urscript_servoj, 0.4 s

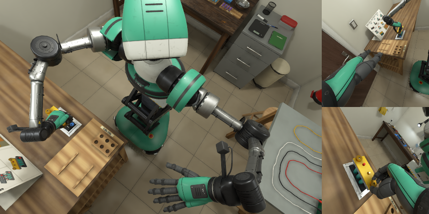R joints 107 24 -111 73 -68 113 12, 482 -177 957, 0 1 -100, -83 -56 0, 16, tips 15 32 124, 21 64 126, 4 62 125, -12 56 122, -27 59 109. L joints 51 96 -7 102 125 -98 -13, 343 388 1222, -17 -9 -98, -79 61 8, 49, tips 69 -87 87, 34 -146 93, 6 -157 98, -23 -147 95, -49 -123 82. Torso joints 261. Base. Camera 439 268 1798, -39 -15 -91, -62 77 14
servoj([1.8619, 0.4265, -1.9440, 1.2808, -1.1797, 1.9697, 0.2117]) # right
rq_move(214) # right
set_thumb([0.015, 0.032, 0.124]) # right
set_index([0.021, 0.064, 0.126]) # right
set_middle([0.004, 0.062, 0.125]) # right
set_ring([-0.012, 0.056, 0.122]) # right
set_little([-0.027, 0.059, 0.109]) # right
servoj([0.8950, 1.6797, -0.1231, 1.7724, 2.1768, -1.7156, -0.2186]) # left
rq_move(125) # left
set_thumb([0.069, -0.087, 0.087]) # left
set_index([0.034, -0.146, 0.093]) # left
set_middle([0.006, -0.157, 0.098]) # left
set_ring([-0.023, -0.147, 0.095]) # left
set_little([-0.049, -0.123, 0.082]) # left
set_torso([0.261])
set_base([0.000, 0.000, 0.0000])

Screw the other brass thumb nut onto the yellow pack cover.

servoj([1.8254, 0.5650, -1.9033, 1.1932, -0.8485, 1.7950, 0.8958]) # right
rq_move(253) # right
set_thumb([0.019, 0.055, 0.116]) # right
set_index([0.020, 0.048, 0.120]) # right
set_middle([0.004, 0.056, 0.123]) # right
servoj([0.8874, 1.6740, -0.1051, 1.7708, 2.1741, -1.7235, -0.2128]) # left
rq_move(124) # left
set_thumb([0.069, -0.088, 0.087]) # left
set_middle([0.005, -0.157, 0.098]) # left
set_ring([-0.023, -0.148, 0.093]) # left
set_little([-0.048, -0.124, 0.083]) # left
set_torso([0.259])
set_base([0.000, 0.000, 0.0001])
